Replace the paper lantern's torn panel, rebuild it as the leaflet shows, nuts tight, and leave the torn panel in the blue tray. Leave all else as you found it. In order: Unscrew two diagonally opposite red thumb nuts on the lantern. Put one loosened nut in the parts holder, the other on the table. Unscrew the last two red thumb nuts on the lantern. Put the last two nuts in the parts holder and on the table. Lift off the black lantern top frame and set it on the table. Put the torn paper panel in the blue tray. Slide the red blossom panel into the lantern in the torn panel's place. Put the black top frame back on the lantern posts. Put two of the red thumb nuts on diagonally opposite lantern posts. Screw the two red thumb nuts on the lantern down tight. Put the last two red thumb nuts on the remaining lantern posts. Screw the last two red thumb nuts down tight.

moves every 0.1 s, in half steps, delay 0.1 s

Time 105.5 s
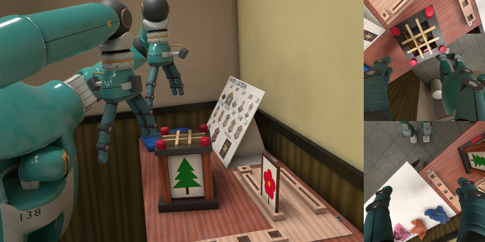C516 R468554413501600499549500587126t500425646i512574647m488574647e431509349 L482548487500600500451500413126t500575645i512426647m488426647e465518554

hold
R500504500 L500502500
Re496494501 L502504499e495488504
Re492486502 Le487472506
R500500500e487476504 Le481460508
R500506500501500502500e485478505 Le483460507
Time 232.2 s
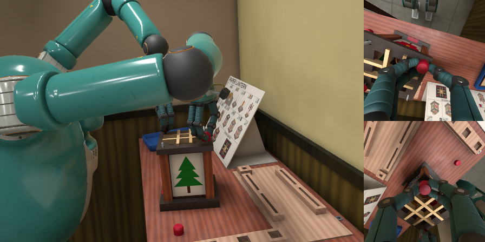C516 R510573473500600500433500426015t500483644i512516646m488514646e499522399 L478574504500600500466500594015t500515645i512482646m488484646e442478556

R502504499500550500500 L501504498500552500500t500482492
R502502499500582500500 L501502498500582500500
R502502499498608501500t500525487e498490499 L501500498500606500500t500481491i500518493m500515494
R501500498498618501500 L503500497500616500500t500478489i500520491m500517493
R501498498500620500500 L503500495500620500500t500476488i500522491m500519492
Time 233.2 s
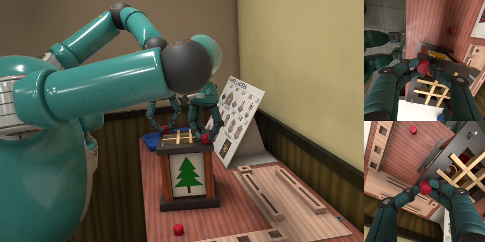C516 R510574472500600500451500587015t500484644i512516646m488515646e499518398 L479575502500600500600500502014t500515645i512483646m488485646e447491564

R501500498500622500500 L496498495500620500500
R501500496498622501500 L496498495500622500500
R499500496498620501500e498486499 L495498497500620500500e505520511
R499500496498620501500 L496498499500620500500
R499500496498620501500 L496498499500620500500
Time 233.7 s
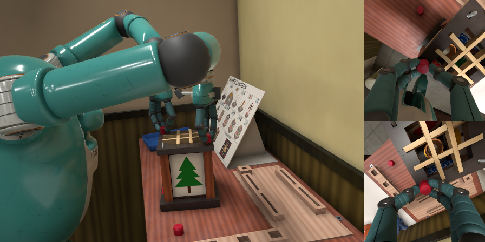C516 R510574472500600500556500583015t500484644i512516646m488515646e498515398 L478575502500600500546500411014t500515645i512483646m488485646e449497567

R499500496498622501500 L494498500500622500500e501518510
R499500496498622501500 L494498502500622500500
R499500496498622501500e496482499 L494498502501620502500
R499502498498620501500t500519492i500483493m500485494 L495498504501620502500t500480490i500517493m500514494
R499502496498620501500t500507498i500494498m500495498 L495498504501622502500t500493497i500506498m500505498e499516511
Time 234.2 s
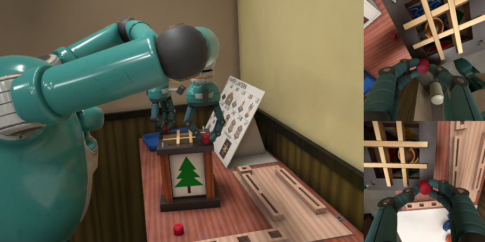C516 R510574472500600501599500486015t500483644i512516646m488515646e498511398 L478575502500600500440500420014t500515645i512483646m488485646e450503570

R499502496498616501500t500499500i500501500m500501500 L497498505500616500500t500501500i500499500m500499500
R499500496498596501500t500499499i500502500m500502500 L497498503500594500500t500502500i500498500m500498500
R499500498498566501500t500498499i500504500m500504500 L497500503501564502500t500503500i500498500m500497500
R499498498500514500500t500498499i500505500m500505500e499492502 L498500501501514502500t500504500i500497500m500496500
R500498500500462500500t500496500i500506500m500507500 L499498498500462500500t500507500i500496500m500493500e499488496
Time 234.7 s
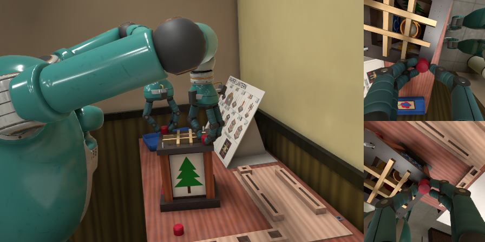C516 R509574472500600500568500427023t500478644i512519646m488518646e497509398 L477575503500600500403500475022t500519646i512478646m488482646e450507571

R500496500500418500500t500495500 L501496498500420500500i500495500m500493500
R500496500502392499500t500497501 L503496497500394500500m500496500e498478492
R500496500502382499500t500500501 L503496497500382500500i500501500m500499500
R500498500502378499500t500501501e502510499 L504496499500380500500
R500498500500378500500 L504498499499378498500
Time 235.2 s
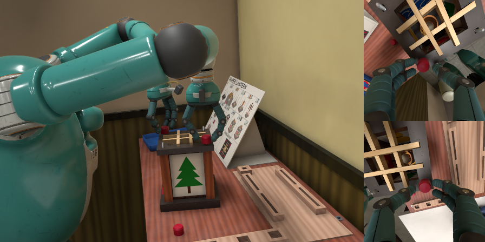C516 R509573472500600500599500511031t500475645i512524646m488523646e498512398 L478574502500600500462500408032t500525645i512475646m488476646e450501569

R500498500500378500500 L502500499499378498500e495476491
R499502498502378499500 L502500501500380500500
R501500498502378499500e501510498 L502498501500380500500
R504498499502378499500 L502498501499378498500
R502500501502378499500 L501500502499380498500e491472490
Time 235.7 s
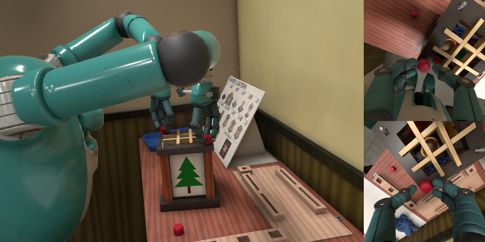C516 R510572472500600500532500595031t500476646i512524646m488523646e498515397 L478573502501600500567500426031t500525645i512476646m488476646e448495567

R502504499500380500500 L501502502498382501500
R502498499499380498500 L502498501500380500500
R502498501502378499500e501506502 L501500504500378500500e492474488
R501500502502378499500 L499500502500380500500
R501500502502380499500 L498498501500380500500
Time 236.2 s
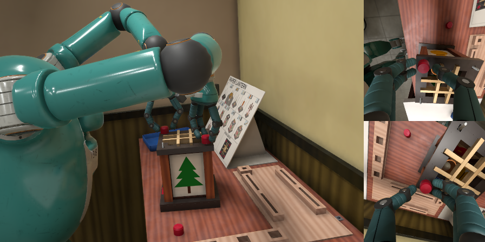C516 R510573472500600500429500571031t500476646i512524646m488523646e499518398 L478574503500600500596500526031t500525645i512476646m488476646e446489564

R501502502500378500500 L500500500500378500500
R502500501500378500500e501504504 L501502502499380498500e490470482
R501500502501378498500t500504500i500496500m500496500 L499502502499380498500t500496500i500504500m500503500
R499502502501378498500t500505500 L496502501500378500500t500495500m500504500
R499504502500382500500t500505500i500496500m500496500 L498502501500382500500t500495500i500505500m500504500e493472475
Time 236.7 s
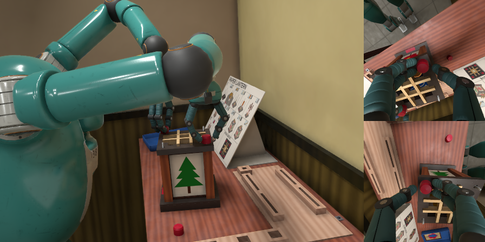C516 R510573472500600500406500467026t500478646i512521646m488521646e499521398 L478574503500600500519500598026t500522645i512479646m488478646e444482559

R501504502500404500500t500505500i500496500m500496500 L500502500500404500500t500495500i500505500m500504500
R500504500502430499500t500505500i500496500m500496500 L498502501499432498500t500495500i500505500m500504500
R498502501500462500500t500501500i500496500m500501500 L501502502499462498500t500495500i500499500m500501500
R500500500500486500500i500496500 Lt500499500i500501500
R500502500i500496500 Lt500490496i500509497m500509497
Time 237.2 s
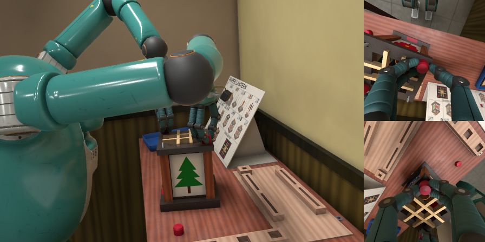C516 R510574473500600500437500423020t500481646i512517647m488519646e500523399 L478574503501600500465500594019t500517646i512481647m488480647e442478556

Rt500512496i500494498m500492498 Lt500480490i500518493m500517493
R500500500500506500500t500521491i500487495m500484495 L500500500500504500500t500474485i500523490m500523490
R500500500500526500500t500521491i500487494e499490498 L501500502500526500500m500521492
R499500498500552500500t500521490i500487494m500486495 L502498501500552500500t500475486m500520492
R498498499500582500500m500485495 L502498501501582502500t500478488i500519492m500518493
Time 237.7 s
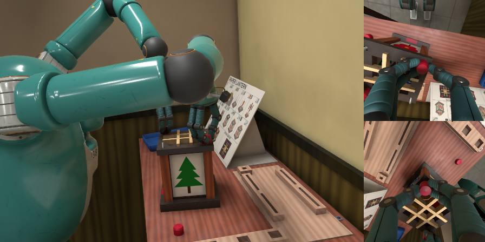C516 R510574472500600500423500436015t500484645i512514646m488517646e500522398 L478575503500600500484500599014t500514644i512484646m488483646e443480558

R497498497498606501500t500521490i500487495 L504498501502608501500t500479490i500519493m500517494
R497498497498618501500t500524488i500485493m500483493e498488499 L504498501502618499500t500481491i500517494m500515495e508524519
R498498499500620500500t500526486i500483492m500481492 L504498499500620500500
R496498499500620500500t500527485i500482492m500479491 L504498499500620500500t500479489i500519492m500517493
R496498499500622500500e499488498 L504498499500622500500t500476487i500521491m500520492
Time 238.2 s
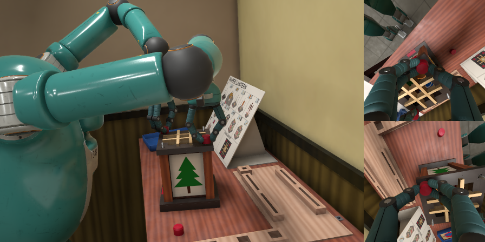C516 R510574472500600500406500535014t500484645i512514645m488517646e499521398 L479575503500600500578500563014t500515644i512484646m488483646e446487563

R496498501498620501500 L501498498500620500500t500477489i500520492m500519493e507522510
R496498501498622501500 L501498498502620499500t500476488i500521491m500519492
R497498503500622500500 L501498496502622499500t500477488i500519492m500518493
R499498502500620500500 L500500494500622500500t500481491i500516494m500515495
R499498502498620501500e499486504 L501498496500620500500t500479489i500518492m500517493e507520508
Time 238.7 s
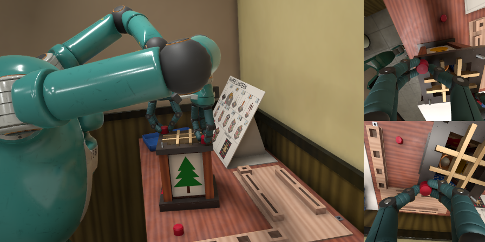C516 R509574472500600500490500599014t500484645i512514645m488517646e499518398 L479575502500600500591500458014t500515645i512484646m488483646e448494566

R499498504498622501500 L499498496500622500500t500476487i500521491m500519492
R501498504498622501500 L499498496500622500500t500475487m500520492
R501498504498620501500e497484505 L499498496500620500500i500521491e504518507
R501498504498622501500 L497498497498622501500t500478489i500519492m500518493
R501498504500620500500 L497500497498620501500t500475487i500521491m500520492
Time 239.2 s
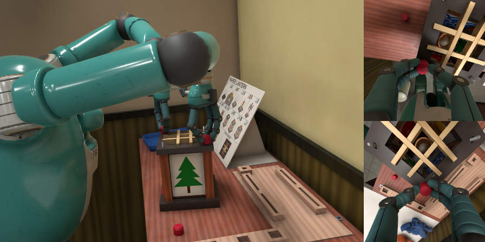C516 R509574473500600500585500553014t500484645i512514645m488517646e498514399 L479575502500600500503500400014t500514645i512484646m488483646e450500568

R501498504500622500500 L498500499500620500500t500478489i500520492m500518493e502516508
R502498501498622501500t500521490i500486494m500484494 L498498499500622500500t500483492i500515495m500514495
R502498501499620502500t500507497i500495498m500494498e497482505 L498498499500620500500t500494498i500505499m500505499
R502500501501616502500t500499500i500501500m500501500 L498500501498616501500t500501500i500499500m500499500
R502500499500596500500t500498500i500502500m500502500 L500500500498596501500t500502500i500498500m500498500e501512504
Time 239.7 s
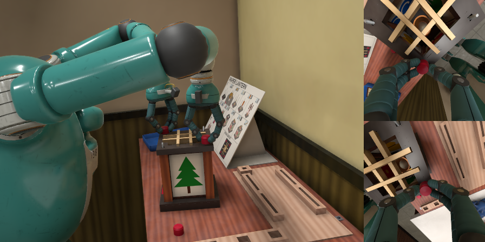C516 R510574473500600500586500448017t500483645i512515646m488518646e498511399 L478575502500600500412500452016t500516645i512483646m488483646e451505570

R502500499500566500500t500497500i500503500m500503500 L499500498500568500500t500502500i500497500m500497500
R502500499500514500500t500496500i500504500m500503500 L499500498500514500500t500503500i500496500m500496500
R499498498500464500500t500494500i500507500m500505500 L499500498501462502500t500506500i500495500m500494500
R498496499500420500500m500503500 L501498498500420500500t500506500m500494500
R497496497500392500500i500504501m500501500e501506498 L502496499500394500500m500497500e496480493
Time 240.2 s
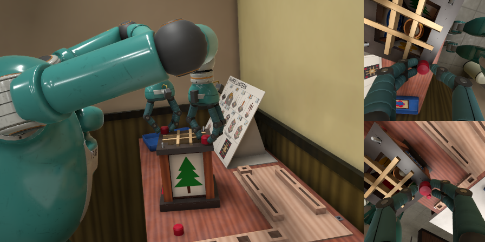C516 R510574473500600500587500450029t500476645i512522646m488524646e498511399 L478575502500600500413500450029t500523645i512478646m488476646e451505570

R497498497500380500500t500499500 L502496501500382500500m500500501
R499496496502380499500 L502496501500380500500m500501500
R499498496500380500500 L502498499500380500500e494474493
R501498496500380500500 L502498499499380498500m500501500
R501500498500378500500e501508498 L502500501499378498500
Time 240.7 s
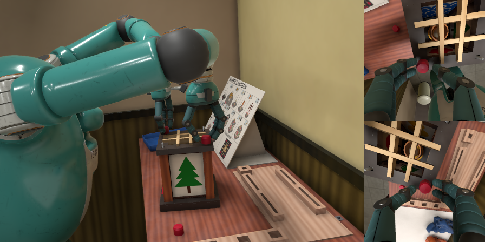C516 R509573472500600500583500555031t500475645i512524647m488523646e498515398 L479574502500600500505500400031t500525645i512477646m488476647e449499568

R502500499502380499500 L501500502500380500500
R502500501502380499500 L502498501500380500500e495478491
R502500499500380500500 L502500501500382500500
R502500499500380500500e502508501 L501500502500380500500e493476490
R502500501502380499500 L499500502500380500500
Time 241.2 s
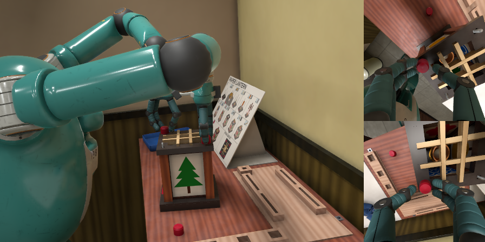C516 R510573472500600500488500599031t500475645i512524647m488523646e499517398 L479574502500600500592500460031t500525645i512477646m488476647e448493566

R502500501502380499500 L501500502499380498500
R502500501500380500500e501508502 L501500502499380498500e492472486
R502498501499378498500 L499498502500380500500
R501498502502380499500 L499498502500380500500
R499502502500380500500 L499502502500380500500e491472484
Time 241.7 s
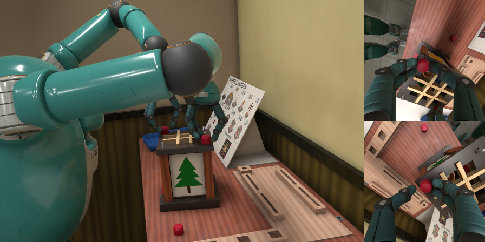C516 R510573472500600500406500534031t500475645i512524647m488523646e499520398 L479574503500600500577500564031t500525645i512477646m488476647e446487562

R501502502500378500500t500504500i500496500m500497501 L499502502500378500500t500496500i500504500m500505500
R501502502502380499500t500505500i500495500m500496501e501506502 L498502501499380498500t500495500
R499504502502384499500t500505500i500495500m500496500 L498502501499386498500t500495500i500505500m500506500
R498504501501404498500t500505500i500495500m500494500 L498502501500406500500t500495500i500505500m500506500
R498504501500430500500t500505500i500494500m500494500 L500504500500430500500t500495500i500505500m500506500
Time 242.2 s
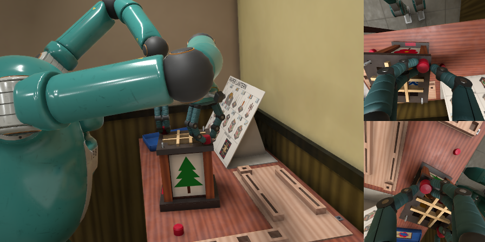C516 R510574473500600500423500436021t500481645i512519647m488519647e500523399 L478575503500600500484500599021t500519645i512482646m488482647e443479557

R500502500500462500500t500502500m500495500 L500502500500462500500t500495500i500499500m500501499
Ri500499499m500499499 Lt500495498i500503499m500505498
Rt500511495i500491496m500491496 L500502500500498500500t500485493i500512496m500513495
Rt500522490i500484493m500484493 Lt500476487i500520492m500521491
Rt500528485i500478490m500478490 L502500499t500474486i500521491m500522490
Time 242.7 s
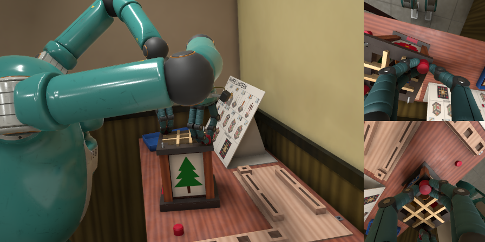C516 R510574473500600500435500424016t500483645i512516646m488516646e500524399 L478575503500600500467500595014t500516645i512484646m488485646e443478556

R502498499500504500500i500479491m500479491 L502498499500504500500t500474486i500521491m500522491
R502498499500524500500t500524488i500481492m500481492 L502498499500526500500m500521491
R502498499500552500500t500518492i500486495m500486495e499490498 L502498499500552500500
R502498499500582500500 L502498499500582500500e505516515
R501498498500606500500 L502498499500606500500
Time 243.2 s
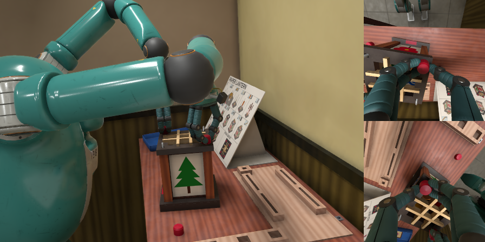C516 R510574473500600500413500451015t500484645i512516646m488516646e500522399 L478575503500600500503500600013t500516645i512485646m488486646e444481558

R501498498500620500500 L502498499502618499500
R499498498498622501500t500520491i500484494m500484494e498488499 L502498499502620499500
R499498498498620501500t500522489i500482492m500482492 L501500498502622501500
R499498498498620501500t500525487i500480491m500480491 L501500498501622502500
R499498498500622500500t500524488i500481492m500481492e498488499 L501498498500622500500e507522510
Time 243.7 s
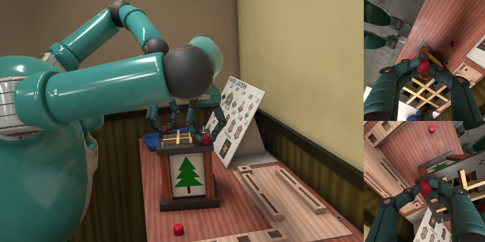C516 R510574472500600500417500556014t500484645i512515646m488515646e499521398 L479575503500600500591500542013t500516645i512485646m488486646e447489564

R499498498500622500500t500518492i500486495m500486495 L501498496500620500500
R498498499498622501500 L501500496502622499500
R498498501498622501500e499486502 L499500496500620500500
R498498501498620501500t500520491i500485494m500484494 L497500497500620500500
R498498501500622500500 L497498497500622500500e505520509
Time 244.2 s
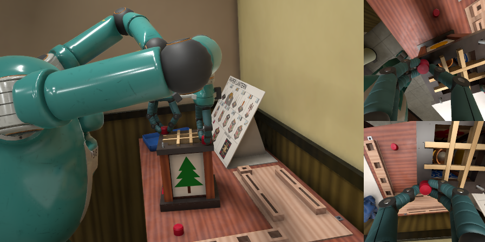C516 R510574472500600500514500599015t500484645i512515646m488515646e499518398 L479575502500600500578500437013t500516645i512485646m488486646e449496566

R498500501500620500500t500519491i500486494m500486494 L497498497500620500500
R498500501498622501500m500486495 L497500497498622501500e502516508
R498500501498620501500 L497500497498620501500
R498498501498620501500e497482503 L498498499500620500500
R498500501500620500500t500522490i500484494m500484494 L496498499500620500500
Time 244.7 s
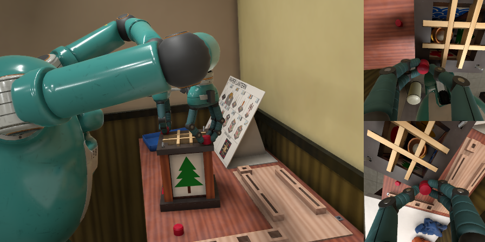C516 R509574472500600500595500532015t500484645i512515646m488515646e498514398 L478575502500600500479500402013t500515645i512485646m488485646e450501568

R499500502500622500500t500515494i500489496m500489496 L496500499500622500500t500480491i500516494m500516494
R501500502499620502500t500505498i500496499m500496499e497486503 L498500499498620501500t500493497i500506498m500505498e502518508
R500500500499616502500t500499500i500501500m500501500 L498500499499618502500t500501500i500499500m500499500
R500500500500596500500t500498500i500502500m500502500 L498500499501596502500t500502500i500498500m500498500
R500500500500566500500t500497500i500503500m500503500 L498500499500566500500t500503500i500497500m500498500
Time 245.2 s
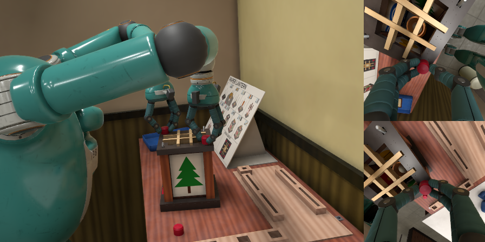C516 R509574473500600500575500434018t500482645i512517646m488517646e498511399 L478575503500600500405500470018t500518645i512482646m488483646e451506570

R499500498500512500500t500496500i500504500m500504500 L499500498498512501500t500504500i500497500m500497500
R499498498500462500500t500494500i500507500m500505500 L499498498500462500500t500506500i500494500m500494500e498488499
R499496498500420500500t500496500 L499496498500420500500m500493500
R499494498502392499500i500503500m500503500e501506498 L501496498500394500500i500497500
R500496500502382499500 L502496499500382500500m500498500e496476493
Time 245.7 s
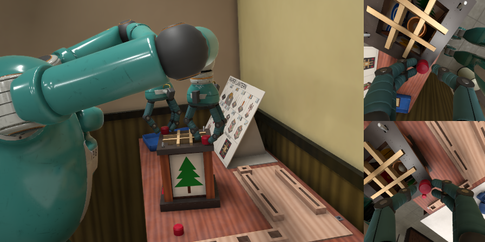C516 R509574472500600500595500469030t500476645i512523646m488523646e498512398 L478575502500600500424500435030t500524645i512477646m488476647e450504570

R500494500500380500500 L502496499500380500500
R499498498500378500500 L502496499500378500500m500501500
R499500498502378499500e501510498 L502498499500378500500e493476492
R501500498502380499500 L502500501499380498500
R501498498500380500500 L502500501499380498500
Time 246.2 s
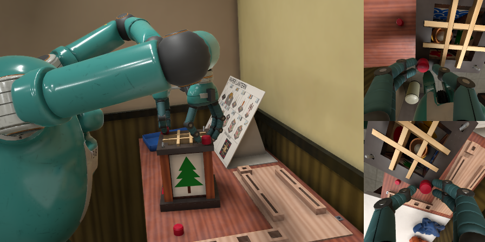C516 R509573472500600500570499572031t500476645i512523646m488523646e498515398 L479574502501600500525500403031t500524645i512477646m488476647e449498568

R502502499500378500500 L502502501498380501500e495478491
R502500501502378499500e502508499 L502500501500380500500
R502500499502378499500 L501498502500378500500
R502498499501378498500 L501498502500378500500
R502502501500380500500 L501500504500380500500
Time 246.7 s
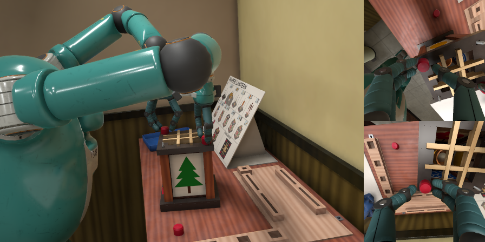C516 R510573472500600501466500594031t500476645i512523646m488523646e499519398 L479574502500600500598500480030t500524645i512477646m488476647e447492565

R502500501500380500500e501506504 L501500502500380500500e492474486
R502500501500378500500 L499500502500380500500
R501498502502380499500 L498500501499380498500
R501502502502380499500 L498500501499380498500e491472484
R501502502501380498500t500504500i500496500m500496500e502504501 L499500502500380500500t500497500i500503500m500504500
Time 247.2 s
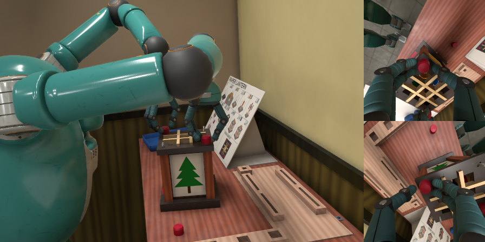C516 R510573472500600500401500512031t500476645i512523646m488523646e499522398 L479574503501600500562500579030t500524645i512477646m488476647e445485561

R499502502499378498500t500505500 L499502502500380500500i500504500m500505500
R499500502500384500500i500496500m500496500 L498502501500384500500t500496500i500504500m500505500
R499504502500402500500t500505500i500496500m500496500 L498504499500404500500t500496500i500504500m500505500e493474477
R500504500502430499500t500505500i500496500m500496500 L500504500500430500500i500504500m500505500
R500502500502462499500t500500501i500496500m500496500 L500502500500462500500t500496501i500504501m500505500
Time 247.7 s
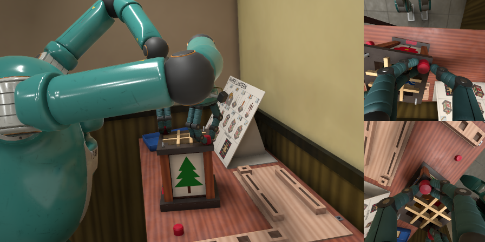C516 R510574473500600500432500427020t500482646i512518647m488518646e500524399 L478575503500600500473500596020t500519645i512482646m488482647e443478556

R500500500500488500500t500499500i500495500m500501500 Li500499501m500501500
Rt500507498i500496499m500496499 Lt500491497i500506498m500507497
Rt500518492i500489496m500489496 L501500502500500500500t500481491i500514494m500516494
R500500500500504500500t500520491i500488494m500487495 L500500500500504500500t500480490i500516493m500518493
R500500500500524500500i500487494m500487495 L500498500500524500500t500483492i500514495m500515494
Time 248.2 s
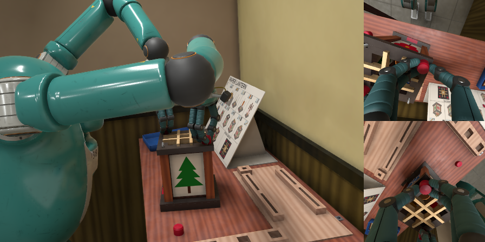C516 R510574473500600500435500424015t500484645i512516646m488516646e500524399 L478575503500600500469500595015t500516645i512484646m488485646e443478556

R499498498500550500500t500519491i500486494m500486494e498490499 L500498500500552500500t500482492i500515495m500516494
R499498498500584500500m500486495 L502498499500584500500
R499498498498608501500i500487495m500487495 L502498499500606500500
R499498498498618501500 L499498498500616500500
R498498501500620500500e498486499 L499498498502620499500
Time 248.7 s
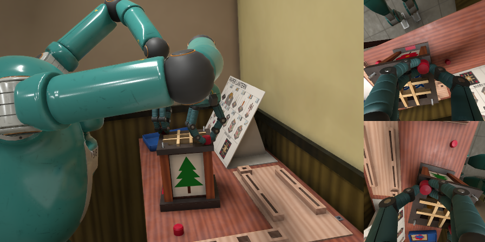C516 R510575472500600500400500492015t500484645i512516646m488516646e500523399 L479575503500600500545500589014t500517645i512485646m488485646e445484561

R498498501500620500500 L499498498502620499500
R498498501500620500500t500521490i500484494m500485494 L499498496500620500500e508524512
R496498501498620501500t500520490i500485494 L499498496500622500500
R496498501500622500500t500521490 L497498497500622500500t500478489i500515494m500517493
R496498501500620500500t500524488i500483493m500483493e498486501 L497498497500620500500t500475487i500518492m500519492e507522510
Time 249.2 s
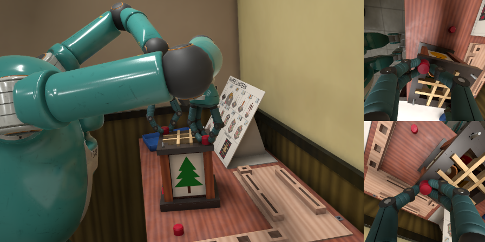C516 R510575472500600500448500586014t500484645i512515646m488515645e499520398 L479575503500600500600500499014t500517645i512485646m488486646e447492565

R496498501500622500500t500526486i500481492m500481492 L497498497500622500500t500473485i500520491m500521491
R497498503500620500500 L497498497500620500500
R499498502500620500500 L497498497500620500500e506518507
R499498502500622500500e499484502 L498498499500622500500
R499498502500620500500 L498498499500620500500
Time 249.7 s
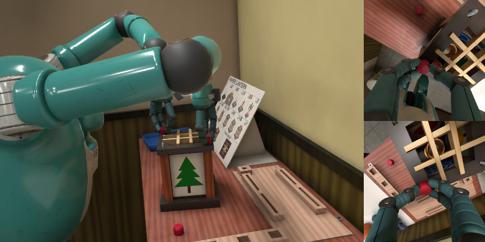C516 R510575472500600500555500584014t500484645i512515646m488515645e499517398 L478575502500600500543500410013t500516645i512485646m488486646e449497567

R501498502498620501500 L498498499500620500500
R501498502499620502500t500524488i500483493m500484494 L496498499500620500500t500476488i500518493m500519492e502518508
R501498502500622500500t500525487i500482492m500483493 L498498501500622500500t500482491i500514494m500515494
R502498501500622500500t500520490i500486494m500486494e496482501 L498498501498622501500t500485494i500511496m500512496
R502498501498622501500t500507497i500495498m500495498 L499498502498622501500t500495498i500504499m500504499
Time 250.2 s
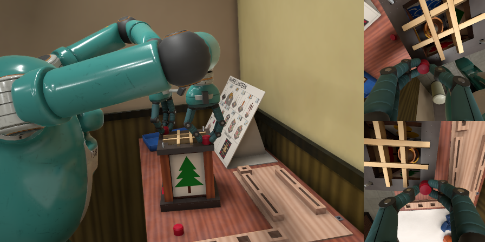C516 R509575473500600500599500489014t500484645i512515646m488515645e498514399 L478575502500600500438500421014t500516645i512485646m488485646e450503570

R502498501498618501500t500499500i500501500m500501500 L499498502500618500500t500501500i500499500m500499500e502514506
R502498499500596500500t500498500i500502500m500502500 L498500501500596500500t500502500i500498500m500498500
R502500499500566500500t500497500i500503500m500503500 L500500500501564502500t500502500i500497500m500497500
R500500500500514500500t500497500i500504500m500504500 L500500500501514502500t500503500i500497500m500496500
R500498500500462500500t500495499i500506500m500506500 L500498500500462500500t500506500i500494500m500493500
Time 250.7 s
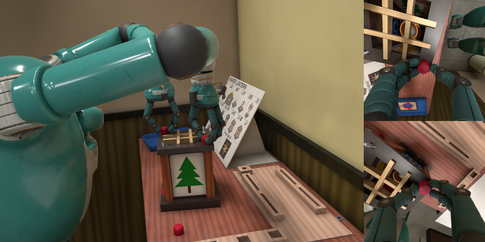C516 R510574473500600500570500428022t500479645i512518646m488518646e498512399 L478575503500600500402500478021t500520645i512481647m488482647e451506571

R499496498500418500500t500496500m500504501e499502498 L499496498500418500500t500505500i500495500m500493500e496482495
R498496499500392500500m500503501 L499496498500392500500t500503500m500496500
R498496499502382499500i500502501 L501496498499382498500
R497498497500380500500m500501500 L501498498499380498500e496478493
R499498498500380500500 L502498499500380500500
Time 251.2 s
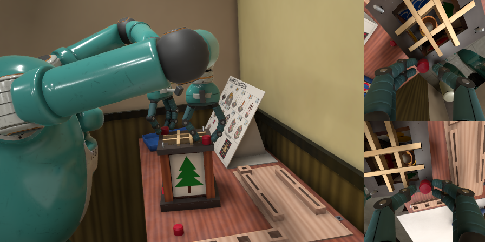C516 R509574473500600500599500514031t500476645i512524647m488523647e498515398 L478575502500600500460500408031t500524645i512477647m488476647e450501569

R501498498500378500500e501506498 L502498499500378500500e495476491
R501500498502380499500 L502500501500380500500
R502498499502380499500 L502498501500378500500e493476492
R502500499500380500500 L502500501500380500500
R502500499500378500500 L502498501499378498500
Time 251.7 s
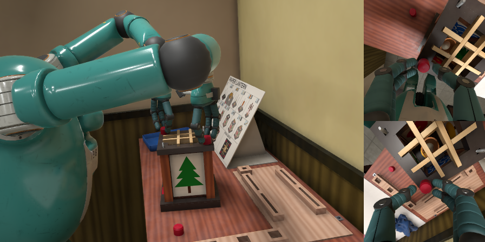C516 R510573472500600500532500595031t500476645i512524647m488523646e499517398 L479574502500600500565500424031t500524645i512477647m488476647e448495567

R502502499500378500500e502510499 L501502502499378498500e493476490
R502498501502380499500 L501500502500380500500
R502498501502380499500 L501498502500380500500
R502502501500378500500e502508501 L501500502500380500500e492472486
R501500502500378500500 L501500502500378500500
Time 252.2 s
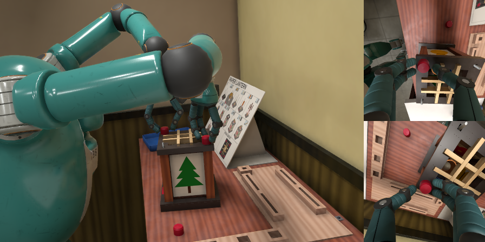C516 R510574472500600500428500570031t500476645i512524647m488523646e499520398 L479574503500600500597500525031t500524645i512477647m488476647e446489564

R501498502499380498500 L499500502499380498500
R501500502501380498500 L499498502499380498500
R499502502502380499500t500504500i500495500m500496500e501506502 L499500502500380500500t500496500i500504500m500505500e490468480
R499504502500378500500i500494500m500495500 L498502501500378500500t500495500i500505500m500506500
R501502502500382500500t500504500 L498502501499382498500t500495500i500505500
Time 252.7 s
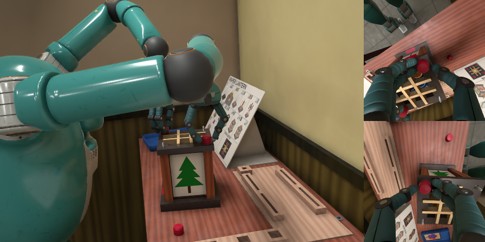C516 R510574473500600500406500466026t500478645i512521647m488521646e500523399 L478574503500600500520500598025t500522645i512479647m488479647e444481559

R500504500500404500500t500504500i500494499m500495500 L498504501500406500500t500495500i500505500m500506500
R500502500502430499500t500504500i500494499m500495500 L500504500500430500500t500495500i500505500m500506500
R498502501500462500500t500504500m500499500 L500502500500462500500t500495500i500499500m500501499
Rt500504499m500497499 Lt500495498i500504499m500505498
Rt500515494i500490496m500489496 Lt500484493i500512495m500513495
